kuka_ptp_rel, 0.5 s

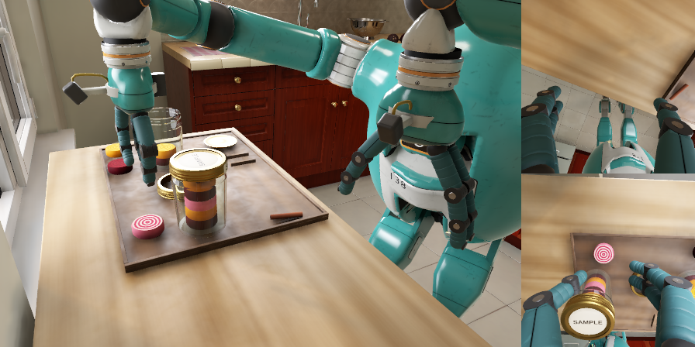R joints 123 61 -76 68 100 -101 141, 620 -240 121, 0 0 -100, -26 -96 0, 59, tips 0 -39 145, 12 38 146, -12 37 146. L joints 127 59 -70 105 -71 98 -13, 462 91 130, 0 0 -100, 0 -100 0, 126, tips 0 75 145, 12 -74 147, -12 -74 147. Torso joints 371. Base. Camera 857 243 363, -64 -63 -45, -71 71 2

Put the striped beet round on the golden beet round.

R: PTP_REL {A1 -3.49, A2 -1.06, A3 -0.10, A4 0.88, A5 -1.47, A6 3.41, A7 0.91}
R: GRIP(60.3)
